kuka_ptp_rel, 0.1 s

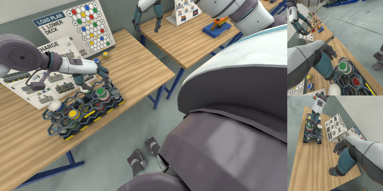R joints 29 74 0 119 99 -78 -24, 518 -389 326, 0 -1 -100, 56 83 -1, 67, tips 22 14 153, 34 101 155, 9 102 155. L joints 109 43 -105 125 101 -44 -22, 459 -22 231, 0 0 -100, 13 99 0, 62, tips 22 -17 153, 34 -99 155, 9 -99 155. Torso joints 544. Base. Head -38 64. Camera 108 -38 651, 34 -27 -90, -62 -79 0

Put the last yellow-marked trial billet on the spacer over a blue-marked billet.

R: PTP_REL {A1 -0.19, A2 0.07, A3 0.18, A4 0.11, A5 0.03, A6 0.05, A7 0.04}
R: GRIP(66.8)
L: PTP_REL {A1 0.27, A2 -1.57, A3 -0.56, A4 -1.90, A5 -2.57, A6 1.19, A7 4.01}
L: GRIP(65.9)
